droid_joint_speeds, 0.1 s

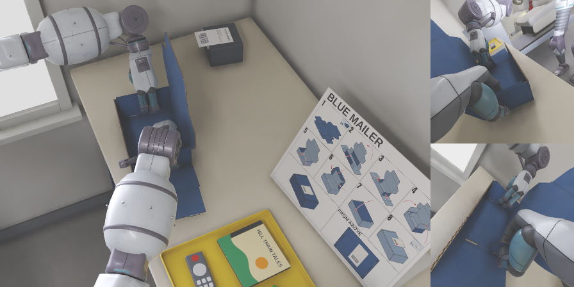R joints 44 18 -43 90 39 -60 -23, 726 37 36, 23 -5 -97, 49 87 8, 0, tips 22 40 132, 29 58 133, 9 57 78. L joints 63 26 -42 47 87 -91 -97, 770 247 32, -1 -5 -100, 25 97 -5, 10, tips 22 -36 155, 31 -66 152, 7 -68 148. Torso joints 553. Base. Camera 300 -715 1141, 38 50 -77, 80 -61 0

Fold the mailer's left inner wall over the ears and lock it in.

[0.00, 0.00, 0.00, 0.00, 0.00, 0.00, 0.00, 1.00, -0.014, -0.079, 0.040, -0.011, 0.059, 0.051, 0.000, 0.000, 0.000, 0.03, -0.02, -0.06, -0.04, -0.05, -0.04, 0.01, 1.00, -0.019, 0.122, 0.045, 0.004, -0.050, 0.030, 0.002, -0.050, 0.030, 0.001, 0.000, 0.000, 0.00]
